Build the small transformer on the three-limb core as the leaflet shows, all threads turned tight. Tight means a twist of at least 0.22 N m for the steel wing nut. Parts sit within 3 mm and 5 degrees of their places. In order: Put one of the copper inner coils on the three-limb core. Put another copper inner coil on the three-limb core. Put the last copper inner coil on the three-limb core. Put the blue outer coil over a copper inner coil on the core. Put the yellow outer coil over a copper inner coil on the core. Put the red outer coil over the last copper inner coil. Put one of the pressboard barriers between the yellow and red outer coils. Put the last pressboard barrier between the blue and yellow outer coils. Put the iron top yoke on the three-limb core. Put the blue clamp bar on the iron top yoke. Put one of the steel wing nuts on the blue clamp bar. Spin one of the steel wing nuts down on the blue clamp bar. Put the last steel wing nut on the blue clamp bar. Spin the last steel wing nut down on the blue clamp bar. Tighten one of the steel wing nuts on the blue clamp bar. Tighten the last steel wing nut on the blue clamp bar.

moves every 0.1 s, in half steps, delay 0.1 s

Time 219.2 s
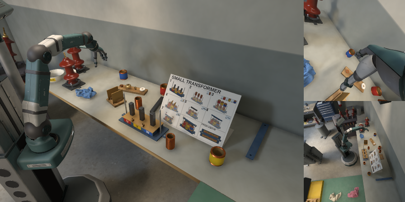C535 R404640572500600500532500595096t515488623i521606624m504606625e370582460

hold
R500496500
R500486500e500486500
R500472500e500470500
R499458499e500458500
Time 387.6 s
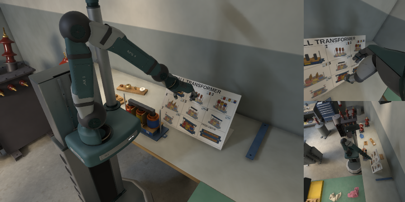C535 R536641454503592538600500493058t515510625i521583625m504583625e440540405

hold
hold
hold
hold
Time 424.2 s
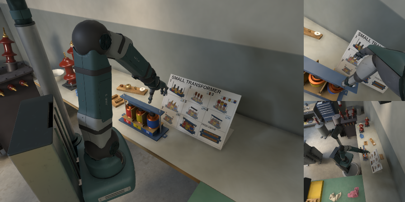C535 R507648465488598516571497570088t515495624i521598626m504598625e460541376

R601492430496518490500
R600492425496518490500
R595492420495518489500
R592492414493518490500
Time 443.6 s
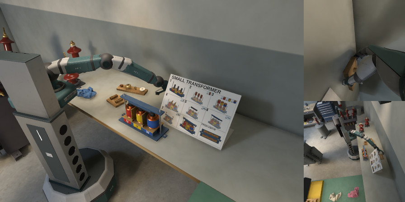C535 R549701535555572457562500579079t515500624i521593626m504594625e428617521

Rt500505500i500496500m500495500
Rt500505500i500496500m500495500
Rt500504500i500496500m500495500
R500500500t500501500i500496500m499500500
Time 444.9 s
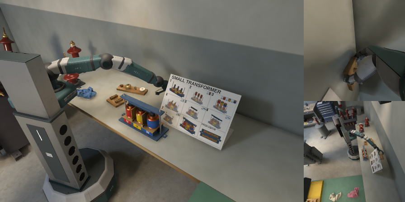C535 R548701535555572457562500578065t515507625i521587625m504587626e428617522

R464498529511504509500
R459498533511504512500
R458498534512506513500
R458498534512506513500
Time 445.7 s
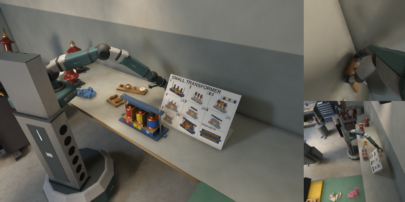C535 R533701547541584465567498574066t515507625i521587625m504587626e425603526

R458500534509506513500
R458498534509506513500
R464498531508506512500
R469500526507506510500
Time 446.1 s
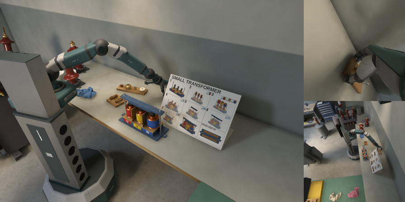C535 R523701555531590470571499571066t515506625i521587625m504587626e422597530

R482500516
R493500507
hold
hold
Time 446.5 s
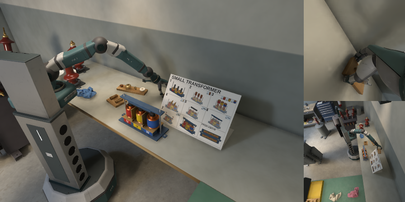C535 R520701558527592472572500569066t515506625i521587625m504587626e421596531

R499500501500500500500t501506500i500496500m500497500
Rt499500500i500499500m500499500
Rt500498500i500502500m500502500
Rt500496500i500505500m500505500
Rt500494500i500507500m500508500
Rm500506500
Rt500497500m500503500
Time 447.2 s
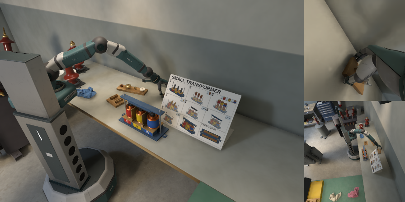C535 R519701558527592472572500569075t515502625i521591626m504592626e421596531

hold
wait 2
R500484500
R501466499501502501500
R503452497507510504500
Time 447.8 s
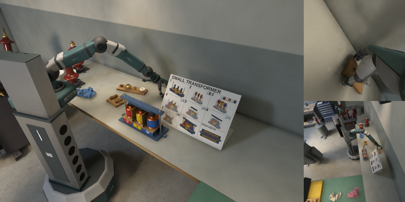C535 R520699558527592472572500569081t515499625i521594625m504595626e421595531

R504450496514518509500
R507456493517524509500
R507468493518526510500t500505500i500495500m500495500
R507474493519528512500t500511500i500488500m500489500
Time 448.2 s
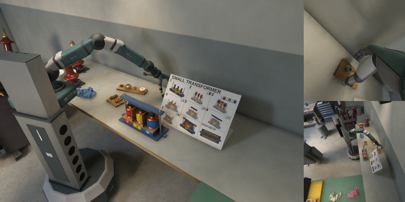C535 R520689557517596479582498557079t515500625i521593625m504594626e419589529

R507474493519528512500t500511500m500488500
R506474492518528510500t500510500i500489500m500488500
R506474492520528509500t500510500i500490500m500489500
R506476492517528509500t500509500i500495500m500494500
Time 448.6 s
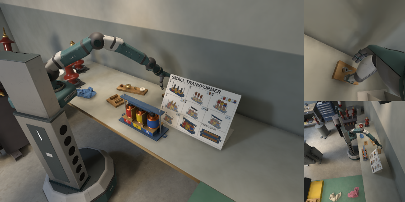C535 R521685556507599489591498541055t515511625i521581626m504581626e419588528

R506478492517526509500t500502500i500495500m500495500
R504482493512520507500t500503500
R502486496510514505500t500501500
Rt500506499i500495499m500497499
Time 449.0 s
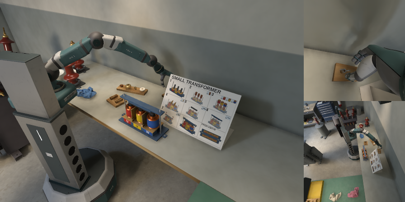C535 R522680555500600499597500525043t515517625i521575626m504574626e419587526

Rt500502500i501500500m500500499
Ri500501500m500501500
Rt500499500
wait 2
R500516500
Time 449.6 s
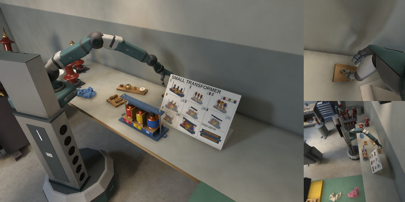C535 R522680555500600500597500523040t515519624i521574625m504575625e418587526

R500534500
R500554500
R500562500500500500500
R499556499
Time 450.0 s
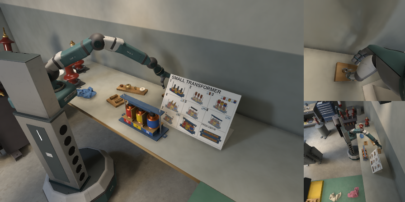C535 R522688555500600500597500523040t515519624i521574625m504575626e421592527

R500540500
R500518500
R500506500
hold
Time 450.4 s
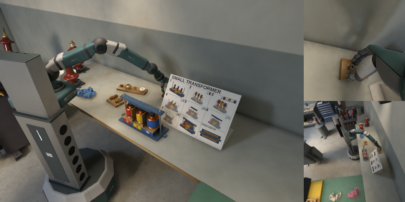C535 R522695555500600500597500523040t515519624i521574625m504575626e422595527

hold
Rt500505500i500495500m500494500
hold
Rt500505500i500495500
Rt500504500i500495500m500494500
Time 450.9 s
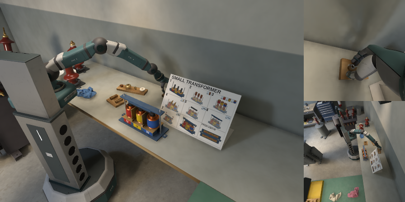C535 R522695555500600500597500523031t515524624i521570625m504569626e422595527

Rt500504500i500495500m500494500
Rt500504500i500495500m500494500
Rt500504500i500495500m500494500
Rt500504500i500495500m500494500
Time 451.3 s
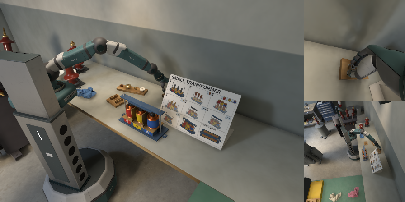C535 R522695555500600500597500523022t515527624i521565625m504563626e422595527

Rt500504500i500495500m500494500
Rt500504500i500495500m500494500
Rt500505500i500495500m500494500
Rt500505500i500494500m500498499
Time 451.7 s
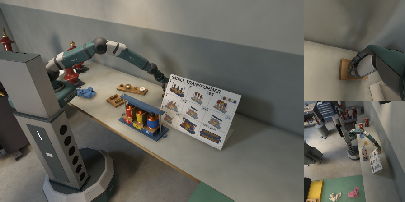C535 R522695555500600500597500523012t516531625i521559626m504557626e422595527

Rt500503499i500498499m500498499
Rt500508498i500495498m501497498
Rt501512495i499493496m501495497
Rt500509497i500494498m501496498
Rm500496498
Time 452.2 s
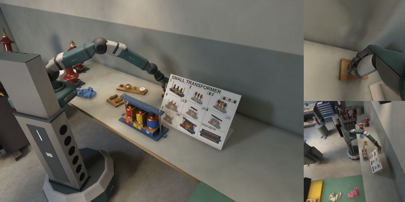C535 R522695555500600500597500523009t516533624i521557625m504556626e422595527

hold
hold
R500480500
R497458494
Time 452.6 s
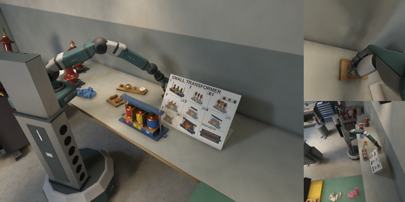C535 R522695555500600500597500523009t516533624i522557625m504556625e422595527

R485438473500504500500
R472432447500508500500
R463428428500510500500
R460428422500512500500t501510497
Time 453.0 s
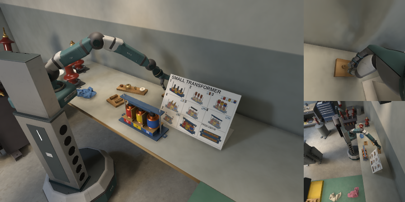C535 R518682548501600500598499520009t516533624i522557625m504556625e416581522

R460428419500512503500t501512496i499493497m500495498
R460428419500512503500
R460430417499512501500
R462432415499514501500m501495498
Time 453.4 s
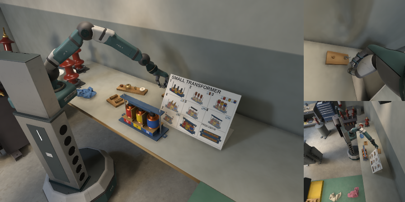C535 R511669534500600500599500512008t516533624i521557625m504555625e408570517

R466436408499516501500
R471442404499516501500
R478452397499518501500
R485458393500520500500
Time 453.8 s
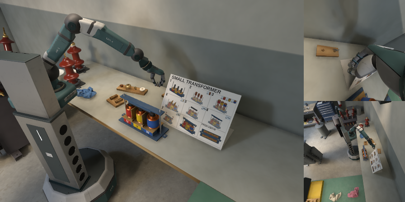C535 R503656516500600500600500502008t516533624i521557625m504556626e398559510

R494468388500520500500
R499476385499520501500
R504486384499520501500
R508492383499520501500
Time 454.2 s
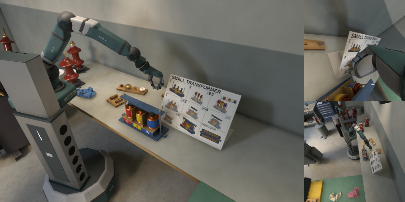C535 R502649491500600500599500486008t516533624i521557625m504556626e394557501

R514496383500518500500
R515498384500518500500
R514502386499518499500
R512506393499516499500
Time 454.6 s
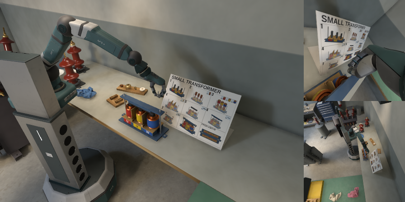C535 R504648471500600500597501474008t516533624i521557625m504556626e397560495

R508522427500510500500
R503534465500504500500
R499528490
hold
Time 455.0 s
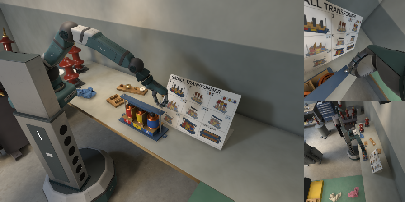C535 R506652455499600500594501467008t516533624i521557625m504556626e401565488

hold
R500500500500500500500
hold
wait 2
R497508500
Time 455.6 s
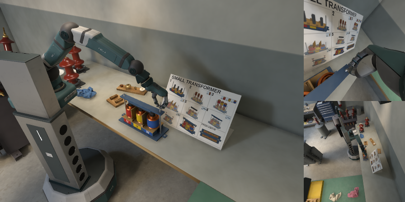C535 R506653455500600500594500467008t516533624i521557625m504556626e401565488

R497516500
R497518500
R500516500
R500512500
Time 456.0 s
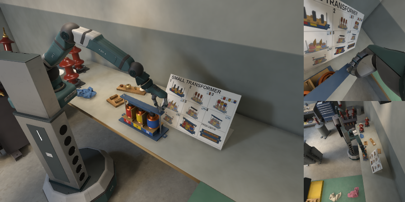C535 R505656455500600500594500467008t516533624i521557625m504556626e402566488

R500510500
R499506499
hold
hold
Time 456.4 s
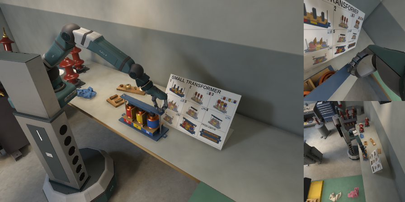C535 R505658455500600500594500467008t516534624i521557625m504556626e402566488

R500502500t500507498i499495498m500496498
R500506500
R500508500
R499508501
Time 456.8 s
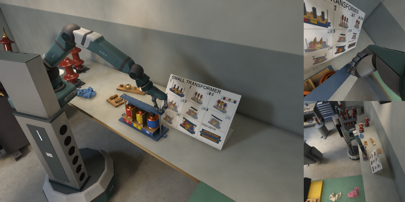C535 R505659455500600500594500467009t516533624i521558625m504555625e403567488

hold
R499502499
Rt499510497i500493498m500495498
Rt499511497i500492498
R497502500t500509497i500494498m500496498
R497500500t500503499i500498499m500499499
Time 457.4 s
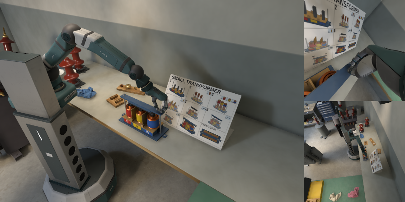C535 R505660455500600500594500467008t516533624i521557625m504555625e403567488

R494500500t500499500i499502500m500501500
Rt500496500i499503500m500503500
R497498500t500494500i499505500m500505500
R501496499t499484500i500516499m500516499
R504494502t499488501i500518499m501517499
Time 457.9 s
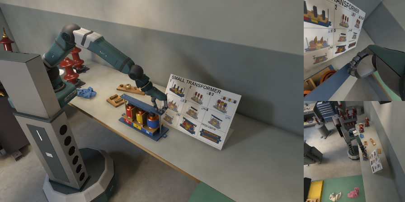C535 R505659455500600500594500467018t516529624i521563625m503560625e403566488

R508494506i500512500m501514500
R514494509500498500500i500503500m501506500
R524496511
R532498511500496500500
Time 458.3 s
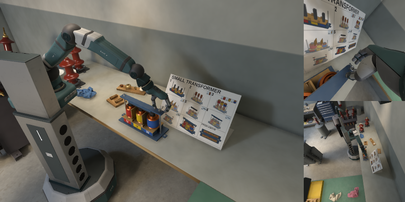C535 R506658456500600500594500467043t515518625i521577625m504576625e403567488

R537500504
R537500493
R529500478499502499500
R519502471499504499500t500504499
